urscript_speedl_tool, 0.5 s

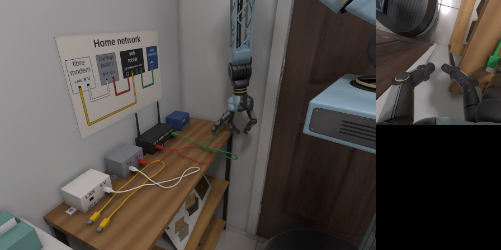R 244 460 913, 11 99 -4, -95 12 29, 14, tips 0 -20 176, 30 125 156, 0 17 178, -30 125 157. Camera 483, -1 43 90, 100 2 0

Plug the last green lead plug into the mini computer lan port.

speedl(in_tool([0.001, 0.001, 0.002, 0.00, 0.00, 0.00]), a=5)
rq_move(233)
set_thumb([0.000, 0.000, 0.000])
set_index([0.000, -0.002, 0.002])
set_middle([0.000, 0.000, 0.000])
set_ring([0.000, 0.000, 0.000])
